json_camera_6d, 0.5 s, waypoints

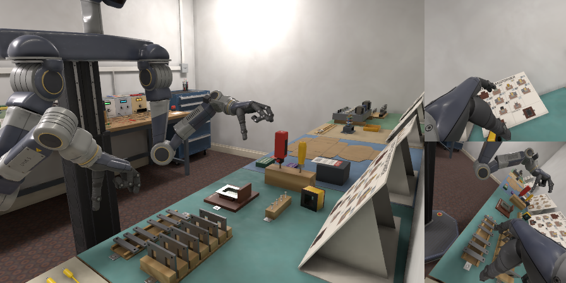R -248 141 719, 5 96 29, 61 -25 75, 96, tips 15 -9 124, 24 101 126, 6 102 125, -10 40 66, -21 39 59. L 149 -47 940, 31 84 -44, -64 53 55, 96, tips 15 9 124, 23 -102 126, 6 -102 125, -10 -40 66, -22 -39 60. Base. Camera 479, -2 -97 -25
{"right": {"position": [-0.248, 0.141, 0.719], "rotation": [-0.792, -0.139, 0.595, 0.609, -0.254, 0.751], "gripper": 0.096, "thumb": [0.015, -0.009, 0.124], "index": [0.024, 0.101, 0.126], "middle": [0.006, 0.102, 0.125], "ring": [-0.010, 0.040, 0.066], "little": [-0.021, 0.039, 0.059]}, "left": {"position": [0.149, -0.047, 0.940], "rotation": [-0.701, -0.112, -0.705, -0.642, 0.531, 0.553], "gripper": 0.096, "thumb": [0.015, 0.009, 0.124], "index": [0.023, -0.102, 0.126], "middle": [0.006, -0.102, 0.125], "ring": [-0.010, -0.040, 0.066], "little": [-0.022, -0.039, 0.060]}, "base": [0.000, 0.000, 0.000]}

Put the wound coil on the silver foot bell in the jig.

{"right": {"position": [-0.248, 0.140, 0.719], "rotation": [-0.792, -0.139, 0.594, 0.608, -0.254, 0.752], "gripper": 0.095, "thumb": [0.015, -0.009, 0.124], "index": [0.024, 0.102, 0.126], "middle": [0.006, 0.103, 0.125], "ring": [-0.010, 0.040, 0.066], "little": [-0.021, 0.039, 0.059]}, "left": {"position": [0.182, -0.071, 0.908], "rotation": [-0.762, -0.027, -0.647, -0.548, 0.560, 0.622], "gripper": 0.096, "thumb": [0.015, 0.009, 0.124], "index": [0.023, -0.102, 0.125], "middle": [0.006, -0.102, 0.125], "ring": [-0.010, -0.040, 0.066], "little": [-0.021, -0.039, 0.060]}, "base": [0.000, 0.000, 0.000]}
